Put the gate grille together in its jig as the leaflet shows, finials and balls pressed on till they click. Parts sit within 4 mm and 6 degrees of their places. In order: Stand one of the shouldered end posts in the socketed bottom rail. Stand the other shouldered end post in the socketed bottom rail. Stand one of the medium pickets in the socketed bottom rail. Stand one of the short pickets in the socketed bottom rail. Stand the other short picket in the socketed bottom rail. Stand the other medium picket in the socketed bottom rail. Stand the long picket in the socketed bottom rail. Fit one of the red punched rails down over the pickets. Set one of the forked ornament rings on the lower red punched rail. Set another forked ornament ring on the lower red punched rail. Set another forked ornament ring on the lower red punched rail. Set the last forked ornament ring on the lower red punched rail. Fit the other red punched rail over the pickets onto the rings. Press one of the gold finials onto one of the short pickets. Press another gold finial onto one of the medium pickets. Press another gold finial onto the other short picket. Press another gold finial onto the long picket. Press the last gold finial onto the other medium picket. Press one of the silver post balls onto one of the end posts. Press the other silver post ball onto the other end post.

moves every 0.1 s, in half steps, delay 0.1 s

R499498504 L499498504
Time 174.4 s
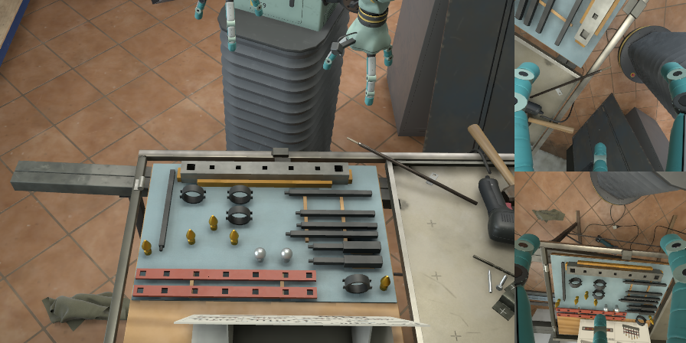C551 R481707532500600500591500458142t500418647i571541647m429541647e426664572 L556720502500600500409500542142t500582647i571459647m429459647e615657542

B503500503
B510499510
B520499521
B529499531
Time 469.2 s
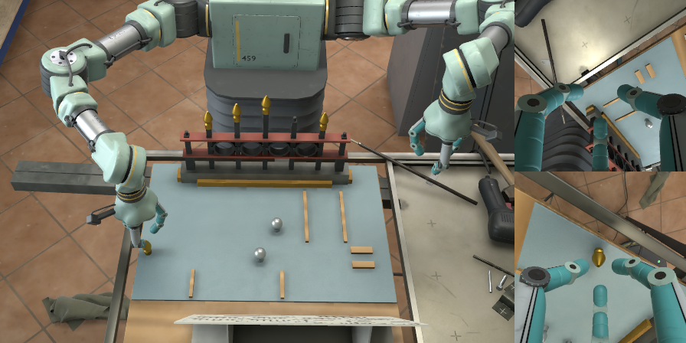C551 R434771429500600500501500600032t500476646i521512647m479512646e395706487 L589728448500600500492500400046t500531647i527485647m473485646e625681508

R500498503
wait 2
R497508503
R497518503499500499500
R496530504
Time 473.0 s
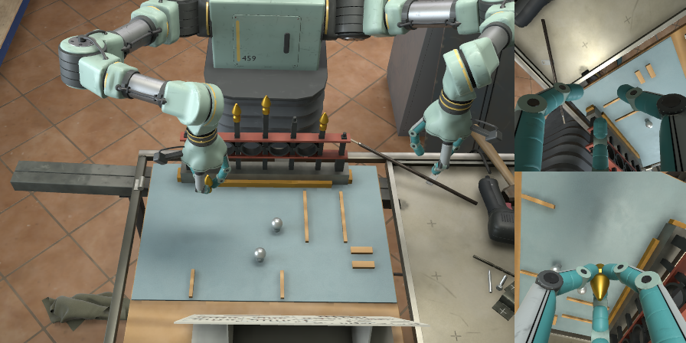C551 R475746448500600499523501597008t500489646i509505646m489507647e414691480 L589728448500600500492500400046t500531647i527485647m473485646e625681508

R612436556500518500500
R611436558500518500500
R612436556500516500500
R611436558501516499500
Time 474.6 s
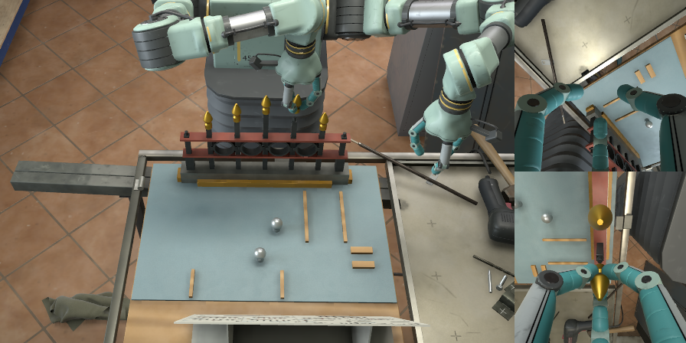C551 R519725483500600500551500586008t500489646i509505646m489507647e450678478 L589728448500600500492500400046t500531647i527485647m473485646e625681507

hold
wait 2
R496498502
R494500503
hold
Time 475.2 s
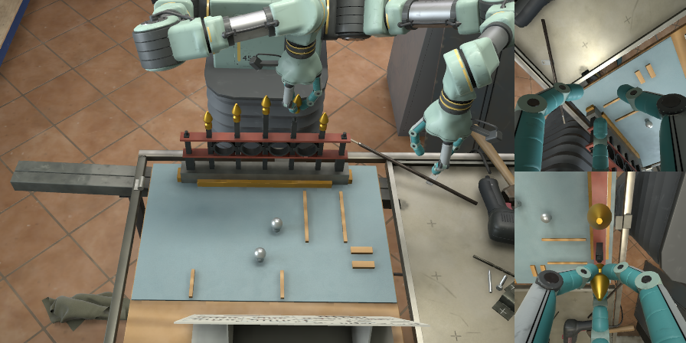C551 R519725484500600500551500586008t500489646i509505646m489507647e450678478 L589728448500600500492500400046t500531647i527485647m473485646e625681507

hold
hold
R497502503499500499500
R496508502498500496500
R496514502
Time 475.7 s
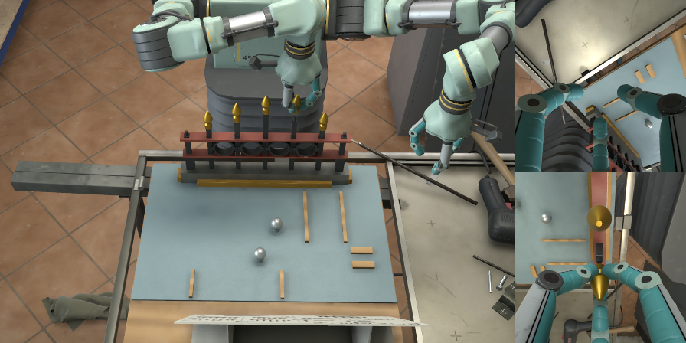C551 R518726484500600500551500586008t500489646i509505646m489507647e449679478 L589728448500600500492500400046t500531647i527485647m473485646e625681507

R494516500500500494500
R496518502
R497520503
R497520503
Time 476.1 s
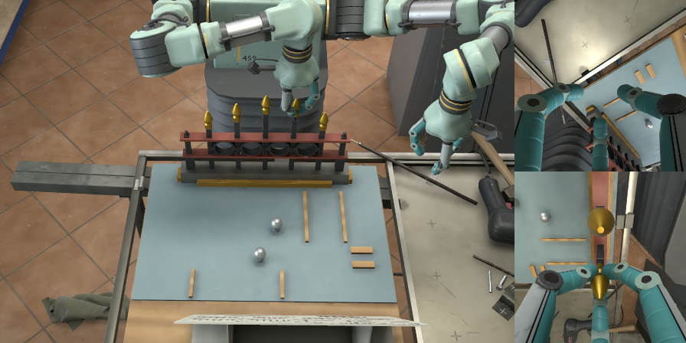C551 R518729483503600500551499586008t500489646i509505646m489507647e448682476 L589728448500600500492500400046t500531647i527485647m473485646e625681507

R497518503499500499500
R497516503
R497516503
R497516503
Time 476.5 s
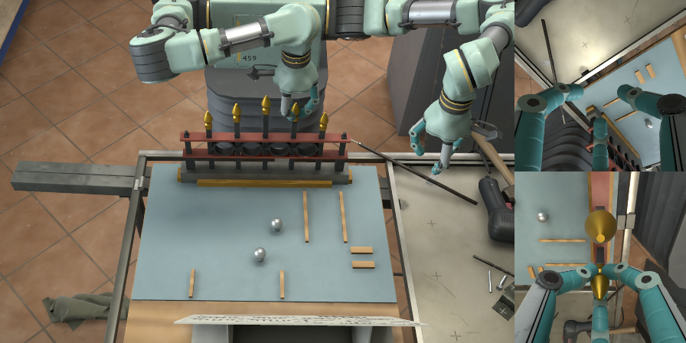C551 R518732483503600499551499586008t500489646i509505646m489507647e447684475 L589728448500600500492500400046t500531647i527485647m473485646e625681507

R497518503
Rt499520488i475486481m527483479
R497516503t499523486i473484478m529482475
R497504503t500526483i470483474m532482473
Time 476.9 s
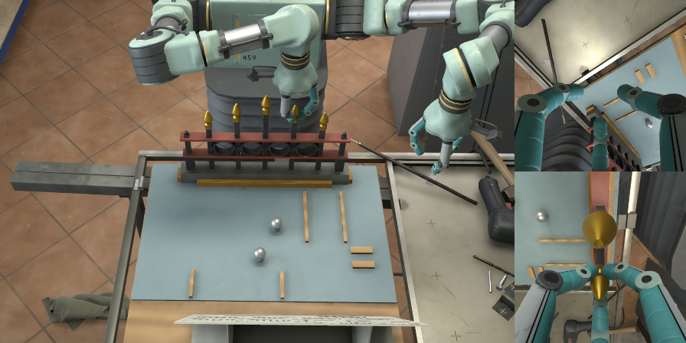C551 R518733484504600499551499586007t500489646i509505645m489506646e447685475 L589728448500600500492500400046t500531647i527485647m473485646e625681507

R497494503
R497486503
R497478503
Rt500523485i472484477m529483477
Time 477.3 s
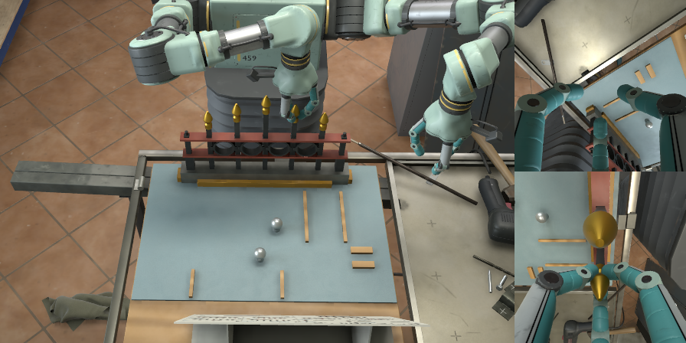C551 R518732483503600499551499586007t500489646i509505646m489507646e447684475 L589728447500600500492500400046t500531647i527485647m473485646e625681507

R497482506t500525483i470483474m531481474
hold
hold
hold
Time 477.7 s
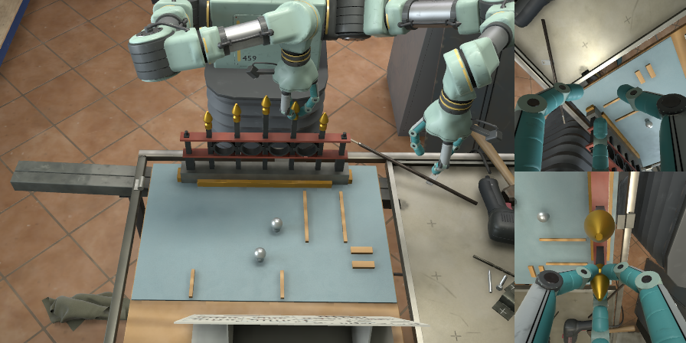C551 R518730484503600499551499586007t500489646i509505646m489507646e447683476 L589728448500600500492500400046t500531647i527485647m473485646e625681507

hold
R497502503
R497506503
R497510503
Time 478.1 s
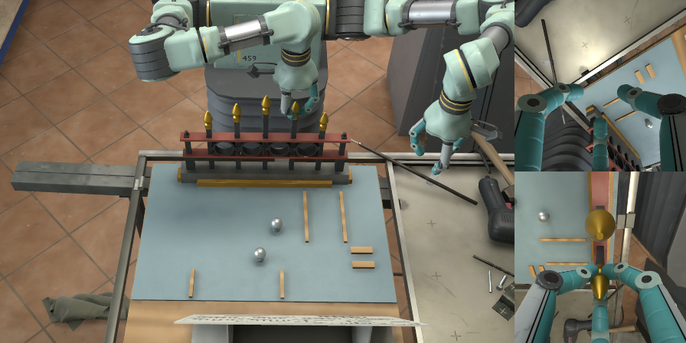C551 R518731484503600499551499586007t500489646i509505646m489507646e447683476 L589728448500600500492500400046t500531647i527485647m473485646e625681507

R497510503t500520489i476486482m525485482
R497508503t500507497i491495495m509494495
Rt500499500i501500500m499500500
Rt500498500i502501500m498501500
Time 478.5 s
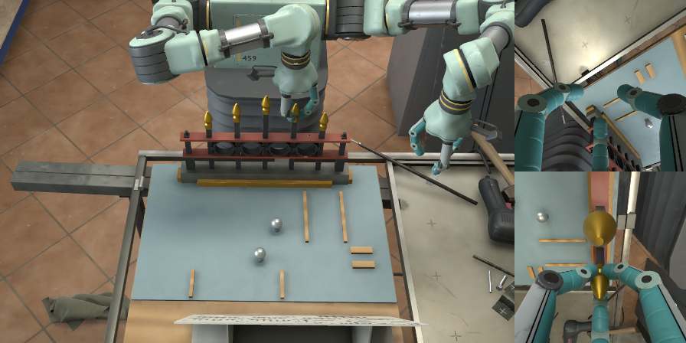C551 R518733483503600499551499586009t500488646i510505646m488507647e447684475 L589728448500600500492500400046t500531647i527485647m473485646e625681507

R497498503t500497499i502501499m498501499
Rt500496499i503502499m497502499
Rt500490500i510506500m492505500
hold
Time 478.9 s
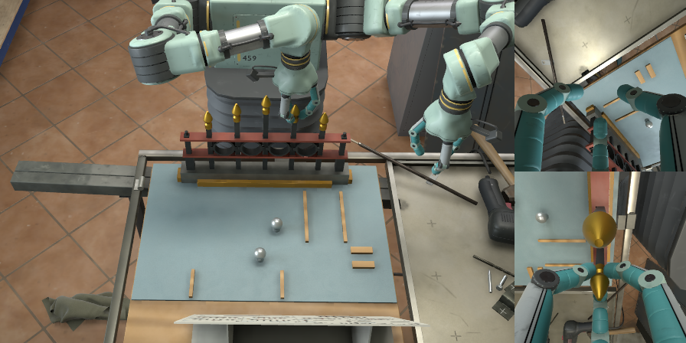C551 R518733483503600499551499586016t500484646i513507645m485509646e447684475 L589728448500600500492500400046t500531647i527485647m473485646e625681507

Ri507504501m495503501
hold
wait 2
R497486503
R499470501
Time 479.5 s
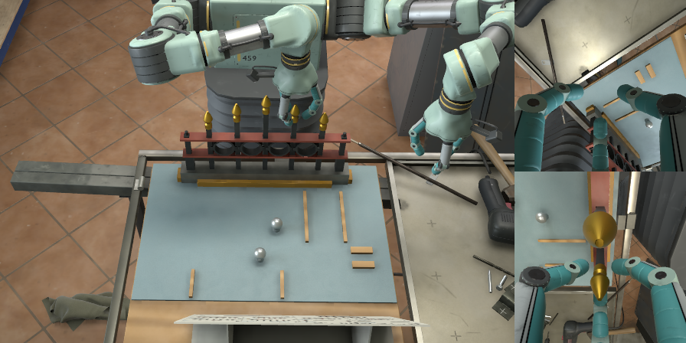C551 R518733483503600499551499586032t500476646i521512646m479512647e447684475 L589728448500600500492500400046t500531647i527485647m473485646e625681507

R497448497
R495434490t500496500i503502500m497501499
R491442472500496500500
R484464450
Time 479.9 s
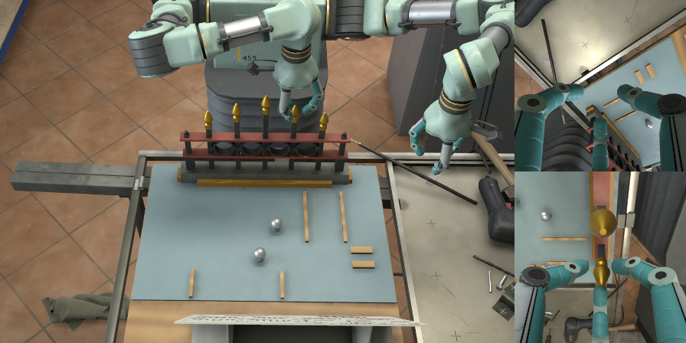C551 R518725482503600499551499586035t500474646i522512646m478513647e447678478 L589728448500600500492500400046t500531647i527485647m473485646e625681507

R478502424499492501500m499501500
R473534406499492501500
R473566403499490501500
R475586410500490503500
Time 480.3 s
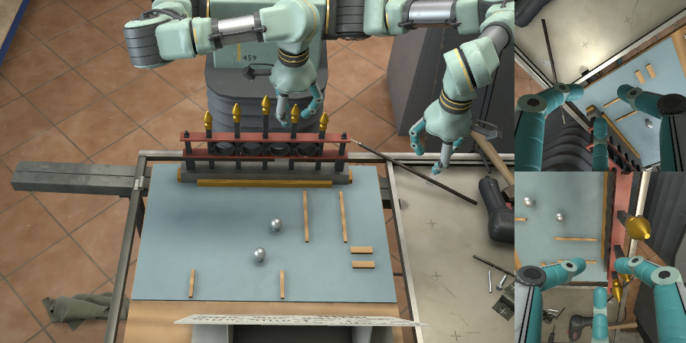C551 R515725470503600499547499588039t500472646i524514646m476514646e444680477 L589728448500600500492500400046t500531647i527485647m473485646e625681507

R478604424500490503500
R481616435499490501500
R484624444499490501500
R484626447499490501500
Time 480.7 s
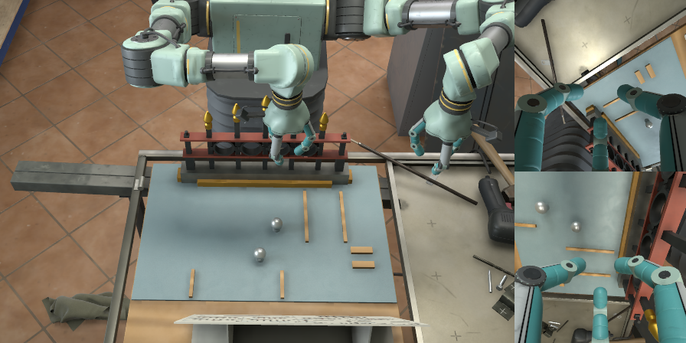C551 R512742457501600500542499591039t500472646i524514646m476514646e442691473 L589728448500600500492500400046t500531647i527485647m473485646e625681508

R484626447499490501500e496590477
R484620450499492501500
R486606457499492501500
R488586464499494501500
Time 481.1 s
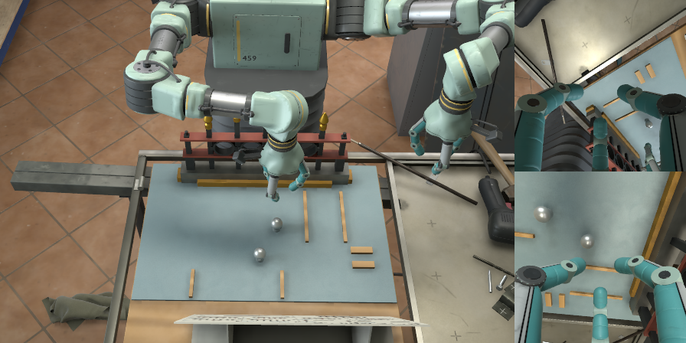C551 R510763448500600500538500593039t500472646i524514646m476514646e442704470 L589728448500600500492500400046t500531647i527485647m473485646e625681508

R492554479
R495528490
hold
R497500503
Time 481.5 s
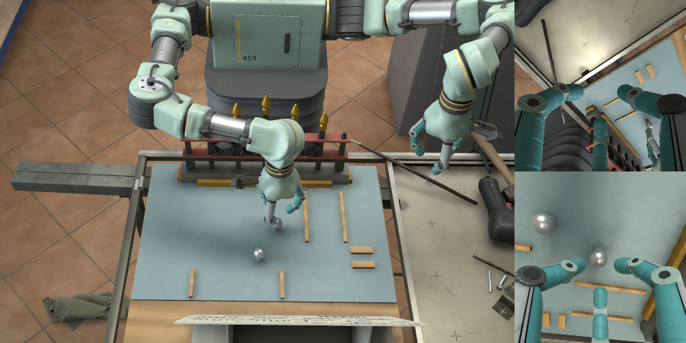C551 R509772445500600500535500594039t500472646i524514646m476514646e442709469 L589728448500600500492500400046t500531647i527485647m473485646e625681508

hold
hold
R497506503
R497516503
R497528503
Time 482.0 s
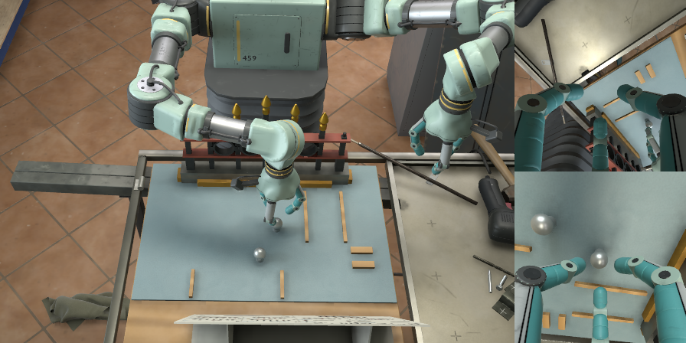C551 R508773445500600500535500594039t500472646i524514646m476514646e442709469 L589728448500600500492500400046t500531647i527485647m473485646e625681508

R497534503
R497536503
R497534503
R497528503
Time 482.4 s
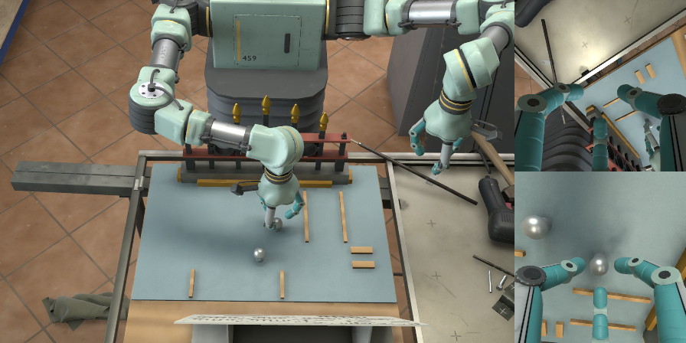C551 R508778445500600500535500594039t500472646i524514646m476514646e442713469 L589728448500600500492500400046t500531647i527485647m473485646e625681508

R497522503t500503500i497498500m503498500
R497514503t500504500i496498500
R497508503t500504500m504498500
Rt500504500i496498500m504498500
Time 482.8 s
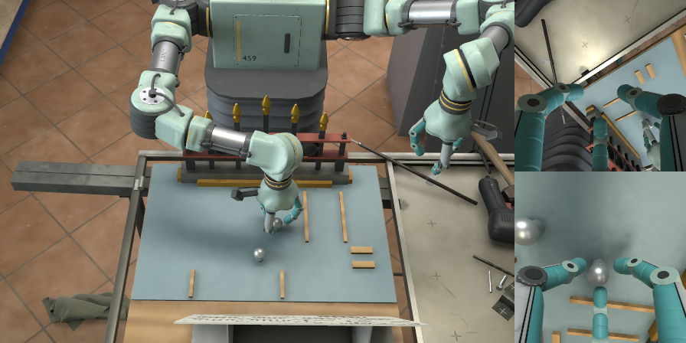C551 R508782445500600500535500594034t500475646i521512646m479512646e442715469 L589728448500600500492500400046t500531647i527485647m473485646e625681508

Rt500504500i496498500m504498500
Rt500504500i496498500m504498500
Rt500504500i496498500m501499500
Rt500499500i496498500m499500500
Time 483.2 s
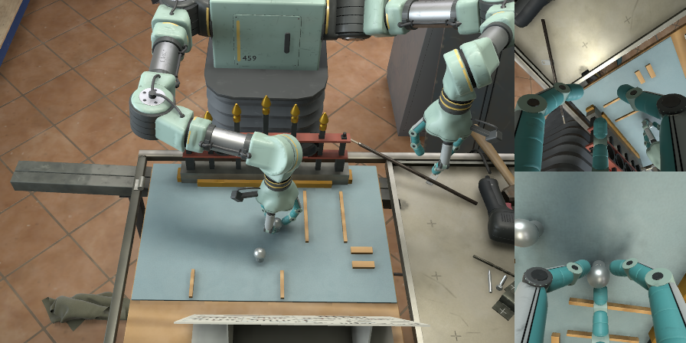C551 R508782445500600500535500594026t500479647i517510646m482511647e442716469 L589728448500600500492500400046t500531647i527485647m473485646e625681508

Ri496497500
R500490503t500502499i499499499m502499499
R500480503t500512495i488493493m514492493
R499458501t500519491i480488486m523487487
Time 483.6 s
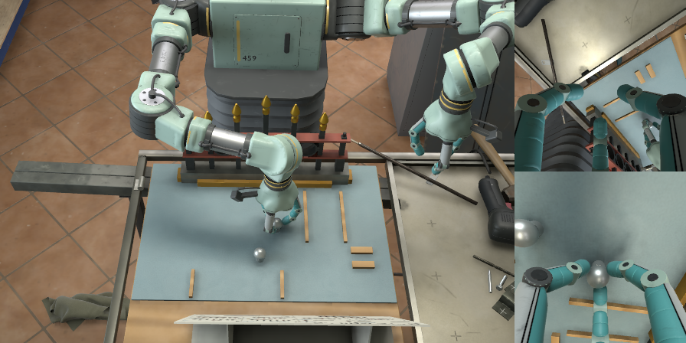C551 R508782445500600500535500594024t500479646i515509646m481511646e442715469 L589728448500600500492500400046t500531647i527485647m473485646e625681508

R497434503t500519490i478487485m524486485
R487416507500496500500t500518491i480488486m522486486
R471404516500490500500i480489487
R448406526500484500500
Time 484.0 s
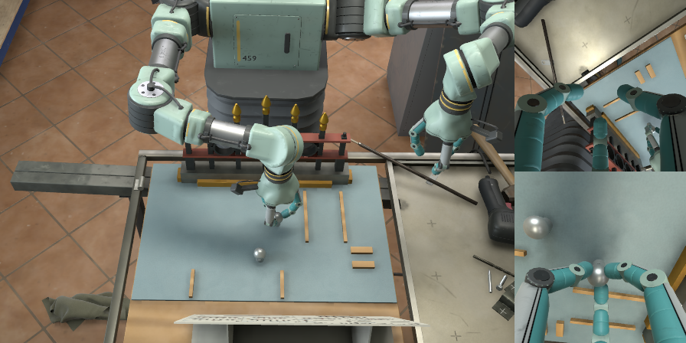C551 R508772445500600500535500594018t500482645i512507645m485510645e441707469 L589728448500600500492500400046t500531647i527485647m473485646e625681508

R425412536501476499500
R407420544501470499500
R395426550500466500500
R391428554500464500500t500519491i479489486m522484485
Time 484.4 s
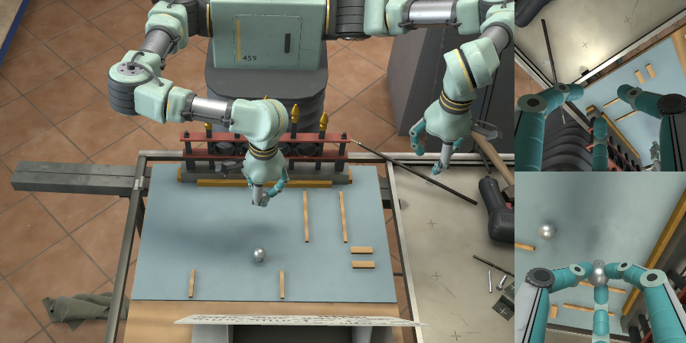C551 R496759450500600500522500598018t500482645i512507645m485510645e427698474 L589728448500600500492500400046t500531647i527485647m473485646e625681508

R391430554500464500500t500521489i476487483m525483482
R391430554501464501500t500524487i473486480m528481479
R390430553501464501500t500525485i472485478m530480477
R391430554501466501500i472485479
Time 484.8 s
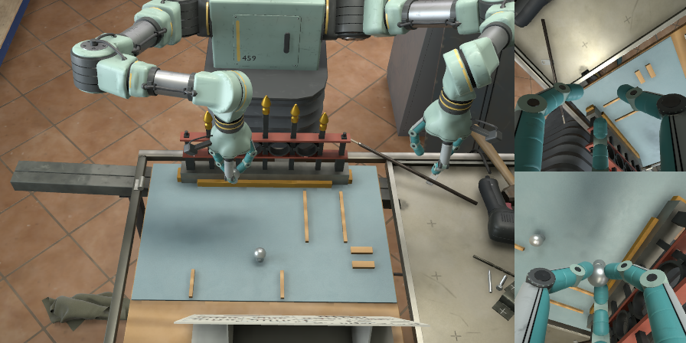C551 R479748458500600499502501600017t500483645i512507644m484510645e410690482 L589728448500600500492500400046t500531647i527485647m473485646e625681508

R390432556500470500500
R400436562500478500500
R413446572500486500500
R437460584501492501500
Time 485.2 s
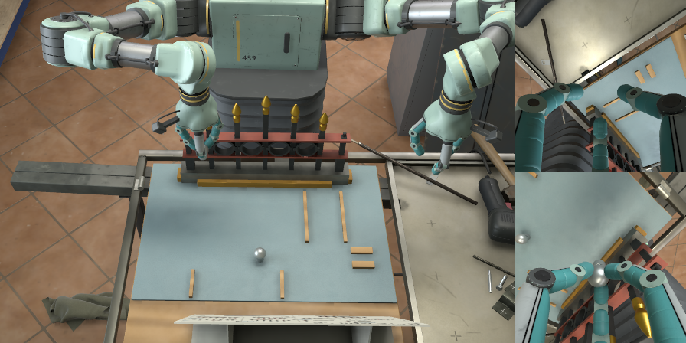C551 R462737467501600499486501599017t500483645i512507644m484510645e395685495 L589728448500600500492500400046t500531647i527485647m473485646e625681508

R460478592
R480496585
R492508567
R498510542
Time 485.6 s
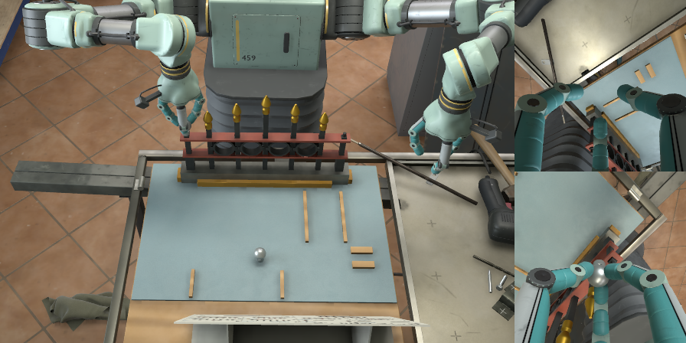C551 R456734481500600499484501599017t500483645i512507644m484510645e388684501 L589728448500600500492500400046t500531647i527485647m473485646e625681507

R499508521
R499502510
hold
R499498504i473486480
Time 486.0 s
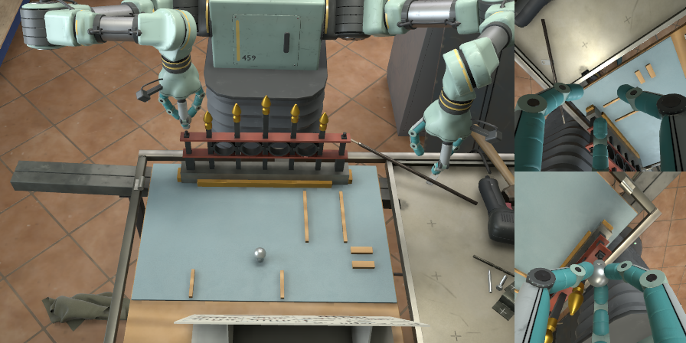C551 R456736484500600500484500599017t500483645i512507644m484510645e388685501 L589728448500600500492500400046t500531647i527485647m473485646e625681507

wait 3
R500498503
R501498501
hold
hold
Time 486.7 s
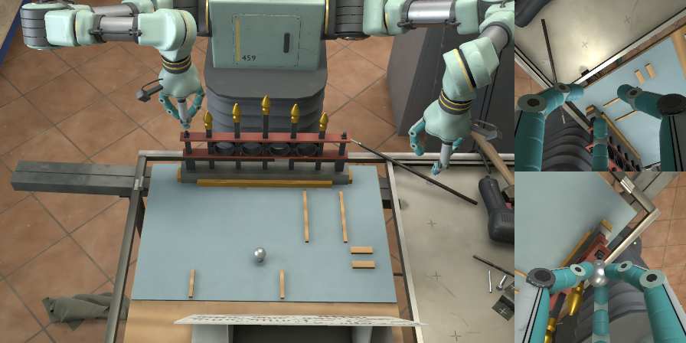C551 R456736484500600500484500599017t500483645i511507644m484510645e388685501 L589728448500600500492500400046t500531647i527485647m473485646e625681507

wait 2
R499502504499500499500
R497508506496500499500
R497514506494500500500
R496516504494500500500i473486481m529479476
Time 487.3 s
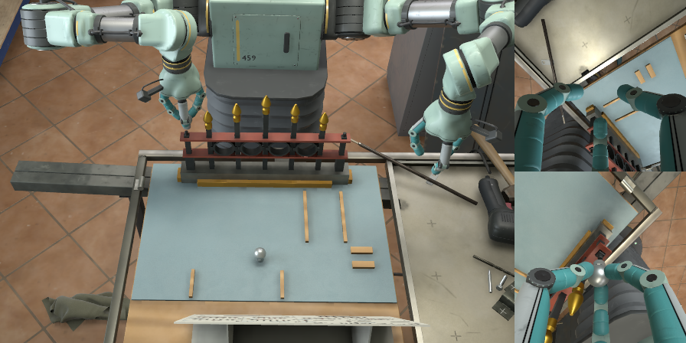C551 R456736484500600499484501599017t500483645i511507644m484510645e388686501 L589728448500600500492500400046t500531647i527485647m473485646e625681507

R496518504494500500500
R497520503
R499520504
R499518504
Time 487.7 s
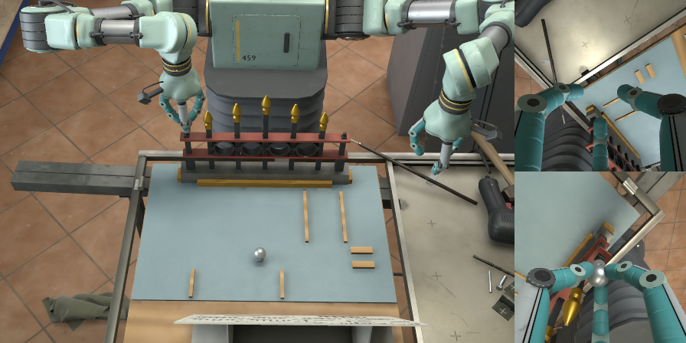C551 R455740485500600496484504599017t500483645i511507645m484510645e387687501 L589728448500600500492500400046t500531647i527485647m473485646e625681507

hold
hold
hold
hold
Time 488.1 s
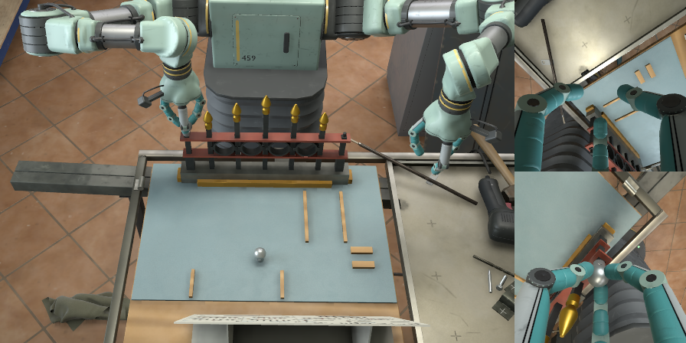C551 R455742485500600496484504599017t500483645i511507645m484510645e387688501 L589728448500600500492500400046t500531647i527485647m473485646e625681507

R500504503
R500510503
R500516503
R500520503
R500522503
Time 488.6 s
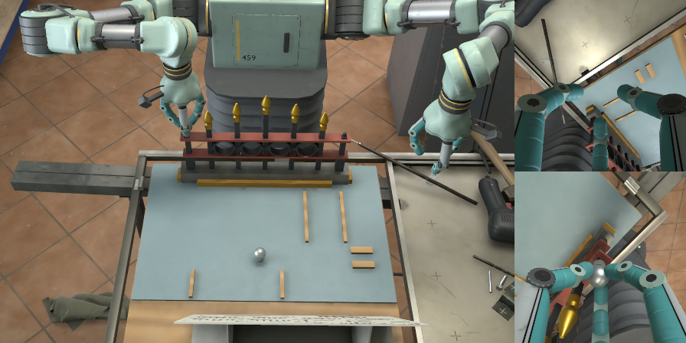C551 R455742485500600495484505599017t500483645i511507645m484510645e386689500 L589728448500600500492500400046t500531647i527485647m473485646e625681507

Ri473484478m530482478
R499512501
R497504503
R497496503
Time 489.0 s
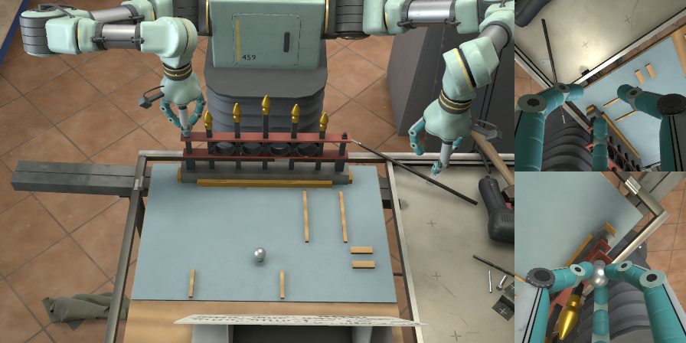C551 R455742485500600495484505599017t500483645i511507644m485510645e386689500 L589728448500600500492500400046t500531647i527485647m473485646e625681507

R499490504
R500488503
hold
hold
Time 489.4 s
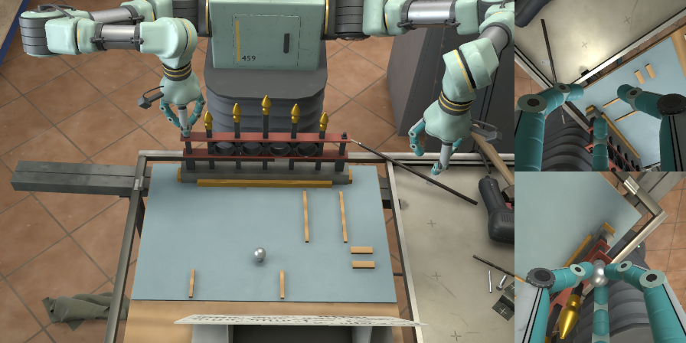C551 R455742484500600497484503599017t500483645i511507644m484510645e387689500 L589728447500600500492500400046t500531647i527485647m473485646e625681507

hold
R500496503
R500502503t500519490i479487485m524485484
Rt500507497i492495496m509495496
Rt500499500i501500500m499500500
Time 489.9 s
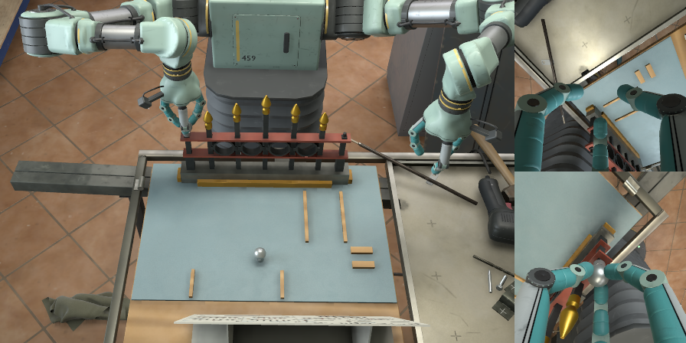C551 R455742485500600496484504599018t500482645i512507645m484510645e387689500 L589728448500600500492500400046t500531647i527485647m473485646e625681508

R500502503t500498500i501501500m498501500
Rt500497500i502502500m497502500
Rt500497500i503502500m497502500
Rt500493500i509505501m494503501
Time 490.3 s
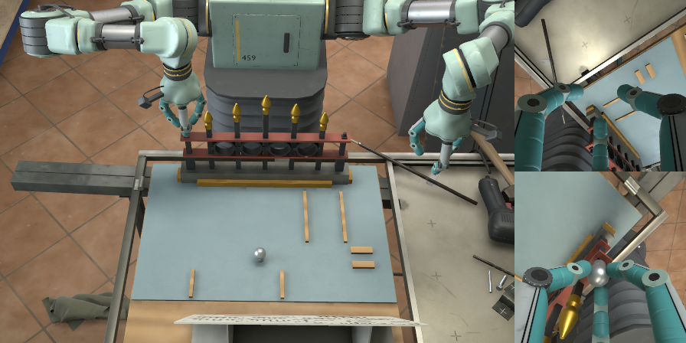C551 R455742484500600496484504599025t500478646i515509645m481512646e387689500 L589728448500600500492500400046t500531647i527485647m473485646e625681507

Ri511506501
Rt500496501i508504502m496501501
Ri504502501
hold
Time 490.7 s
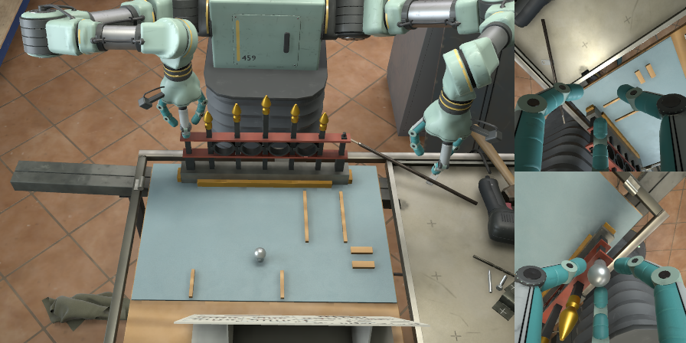C551 R456743485500600496484504599039t500473647i524514647m476514647e387689500 L589728448500600500492500400046t500531647i527485647m473485646e625681507

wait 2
R499486504 L477508498t500498500i496502499m502501500
R497472503 L453520491t500491497i488507495m511506496
R487454502 L420536483500498500500t500497499i496502498m503501499
R473446499500504500500t500496500i503502500m497502500 L399546476t500491497i489506496m511506496e451508438
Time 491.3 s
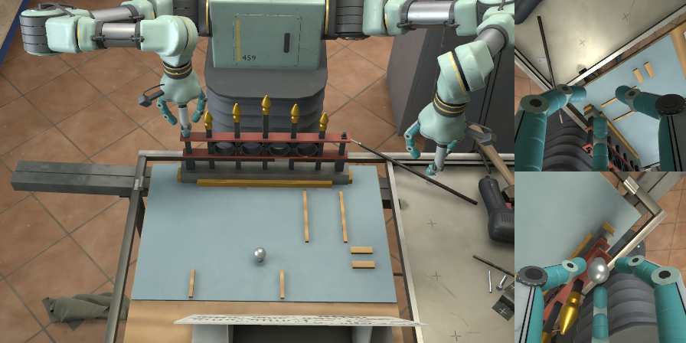C551 R455739485500600496484504599039t500473647i524514647m476514647e387687501 L584731446500600500492500400031t500525645i520489644m479488644e623681504

R445452497500508500500 L382552471t500503501i504497502m497498502
R418464494501512499500 L376556471499498501500t500497500i497502500m504502500
R391482491501514499500 L373556471499496501500t500504502i506496503m494497503
R374494488503518500500 L373558471
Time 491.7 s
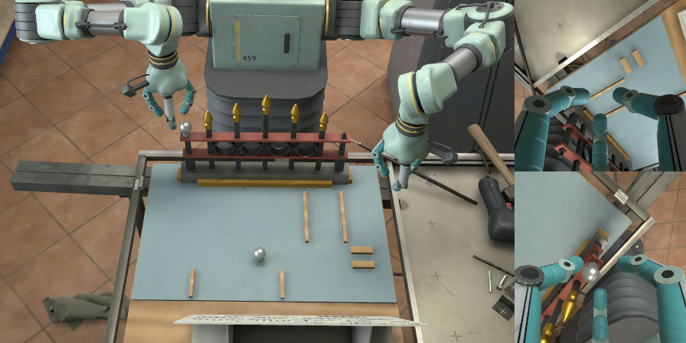C551 R445733483501600497489503599046t500469647i527516647m474515647e380686510 L565740441500600500493500400030t500524645i519489645m480489645e613683493

R365502488503518500500 L373558471
R364504487503520500500 L375558470499498501500
R364504487501520501500 L376558468
R365506488501520501500 L377558470499496501500
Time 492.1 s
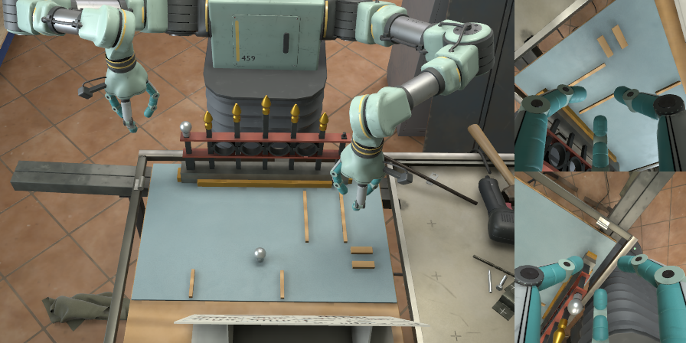C551 R423734481501600498500502600046t500469647i527516647m473516647e369692525 L544749436500600500495500400038t500527646i523486647m476486647e599688481

R367506490501520501500 L377558470
R371506488501518501500 L377558470
R386504489501516501500 L377558470500498500500
R408502493501514501500 L379558471
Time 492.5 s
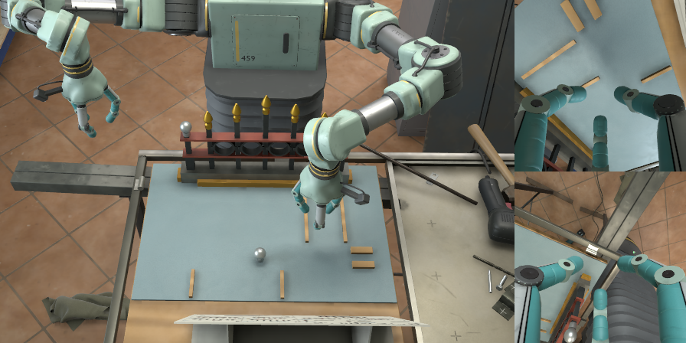C551 R402735479501600499510501599046t500469647i527516647m473516647e364698535 L524759431500600500497500400038t500527646i523486647m476486647e582694471

R443500496 L379558471499496501500
R473498499 L385556471
L399550476
R501496501500500503500 L419540481
